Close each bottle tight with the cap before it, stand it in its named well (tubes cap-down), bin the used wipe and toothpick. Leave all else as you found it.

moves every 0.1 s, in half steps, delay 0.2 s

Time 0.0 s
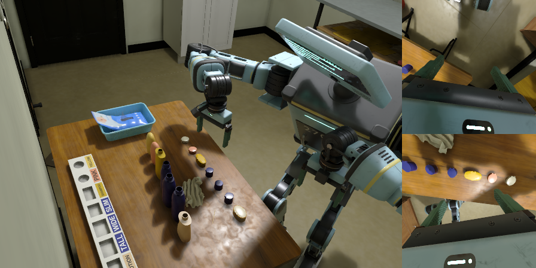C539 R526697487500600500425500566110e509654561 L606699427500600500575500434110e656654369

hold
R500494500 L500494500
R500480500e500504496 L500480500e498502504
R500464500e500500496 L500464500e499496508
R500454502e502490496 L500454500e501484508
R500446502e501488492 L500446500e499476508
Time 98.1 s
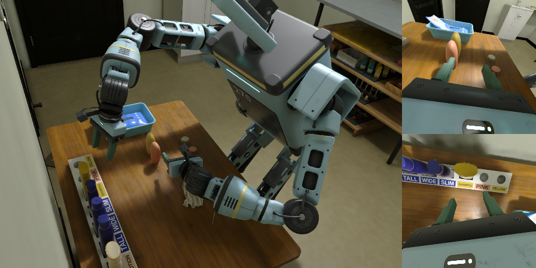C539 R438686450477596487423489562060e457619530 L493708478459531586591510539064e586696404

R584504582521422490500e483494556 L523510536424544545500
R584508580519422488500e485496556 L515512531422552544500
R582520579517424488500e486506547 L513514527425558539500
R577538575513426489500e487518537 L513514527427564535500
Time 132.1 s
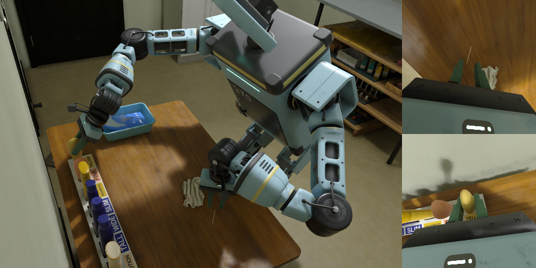C539 R405705468443577471454500589024e447643557 L528713423500600500401500516026e594672386

R500522500
R500520500
R500516500
R500510500
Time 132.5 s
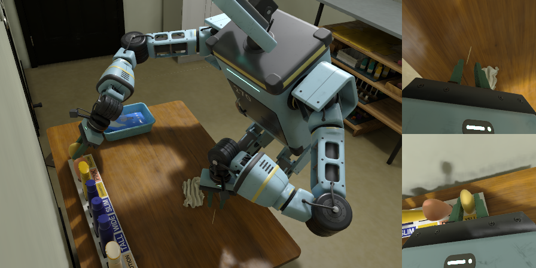C539 R405711468443577471455500589024e448647557 L528713423500600500401500516026e594672386

R500506500
hold
L500500500
hold
R500504500500500500523
hold
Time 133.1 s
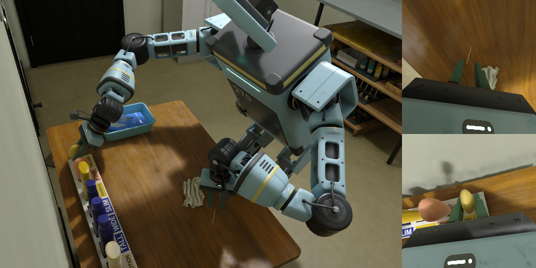C539 R405712468442576471454500589024e448648556 L528713423500600500401500516026e594672386

hold
hold
R502496502 L500502500
R509484505 L500510502
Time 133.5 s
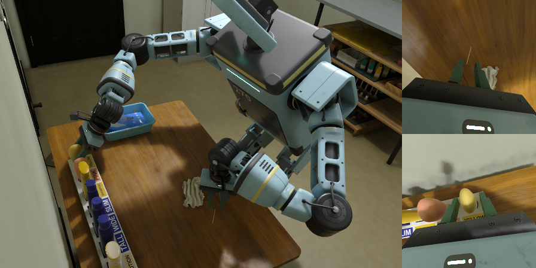C539 R405713467442576471454500589047e448648556 L528713423500600500401500516026e594672386

R517464508e495478515 L500520502
R523436512e494462521 L500536502
R525414512e494452525 L500548500
R532406503504496498500e497448514 L500548500
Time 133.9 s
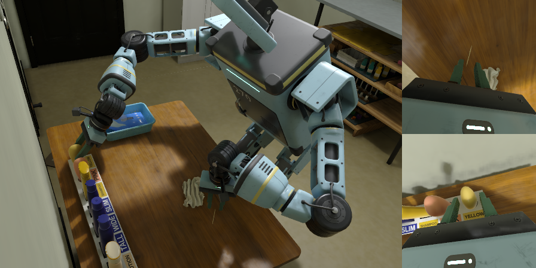C539 R408707469442576471454500589047e447646558 L528716423500600500401500516026e595673386

R543414492512490497500e500452500 L500542500
R569434481520482494500e504454480 L500530500500502500500e504504504
R594460475525474490537e506460461 L502522500500502500474
R608478472527470489500e508464455 L498510498500500500500
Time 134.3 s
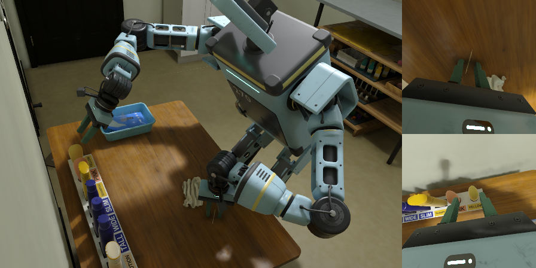C539 R416689469445579472450496587047e447635561 L528726424500600500401500516026e596677388

R614500473529468487500
R616506471529466485500
R614500469525466486500 L498508500
R618502471525464486500
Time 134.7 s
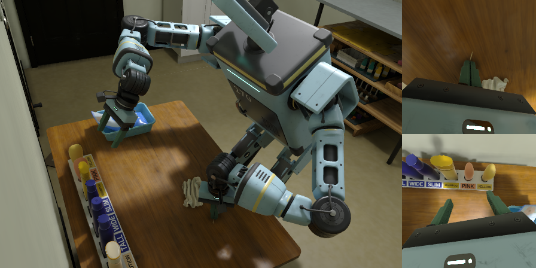C539 R442685462459589479429483569084e449628549 L528727424500600500401500517001e596677388

R616502471523464486500e522488434
R618502471521464484500e526492431 L500506500
R616504473520464482500e528498433 L500502500
R616520471520462482500 L502484500500498500500
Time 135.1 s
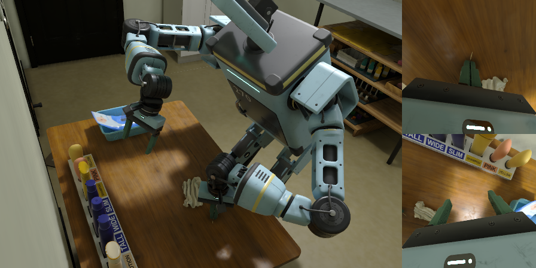C539 R465686457471595486414481547084e452626538 L528727424500600500401500517001e596677388

R616538471516462482500 L502460498500494500500
R616566473514464481500 L505440489500478502500
R612584475514464481500 L510432481500456504500
R596580477510468483500e539552444 L517440470500430504500
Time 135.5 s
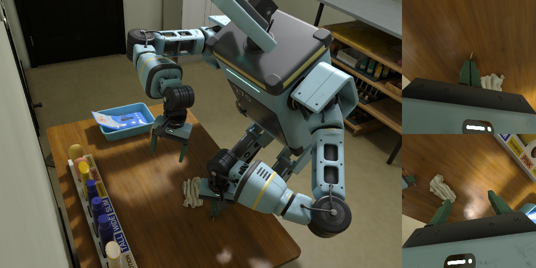C539 R493694450489599494402490516084e460632519 L529720423500600500400500510001e596674387

R575560481507476487500 L522452460502410504500
R545532490503486492500 L526460455505398506500
R522512496502492496500 L526462453505394508500
R504502500500498498500 L524464456505394508500e550472493
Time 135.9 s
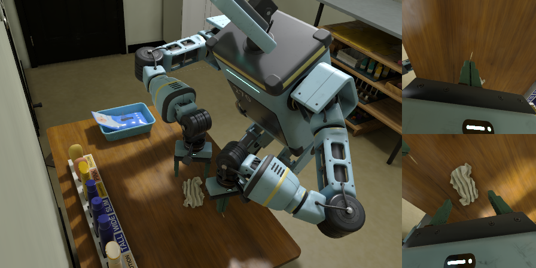C539 R509707446499600500400499497084e468641510 L533708414496600500414497449001e604670384

R500500500 L524466456507396505500e546470494
L524466456509400505500e546470496
L521470462509412505500
L515478470504434504500
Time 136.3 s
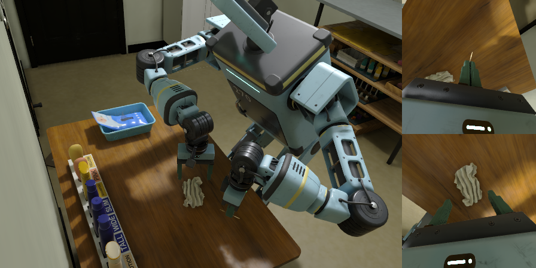C539 R510707446500600500400500496084e468641510 L538701405491600500474498404001e615664383

L510488481502458502500
L503494492502482502500
hold
L500500500500500500500
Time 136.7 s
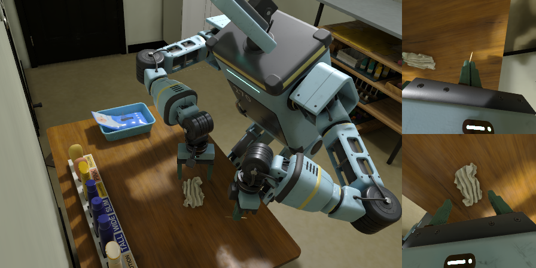C539 R510707446500600500400500496084e468641510 L541697400489599499508500400001e619661383

hold
R500502500
R498508498500502500500
R498518498500504500500
R498536498
R500550500
